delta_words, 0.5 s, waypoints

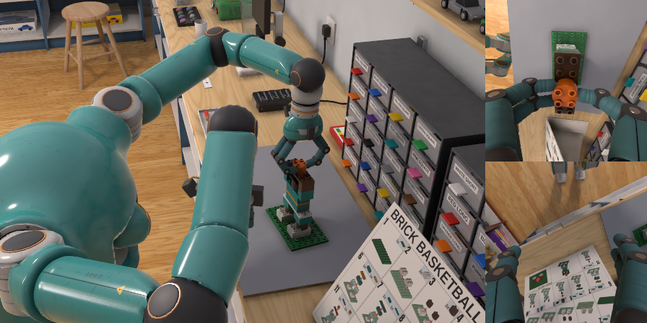R -17 678 729, 0 100 1, 18 -1 98, 126, tips 0 -75 146, 12 74 147, -12 74 147. L 125 776 1096, -3 100 -3, 94 3 34, 24, tips 0 21 128, 12 -20 130, -12 -20 130. Base. Camera 955, 0 57 82, 100 1 0

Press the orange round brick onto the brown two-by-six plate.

R right 1 down 1 ccw 1 L right 1 up 1 tipaway 0 open 1t500501500i500499500m500499500 B500500500
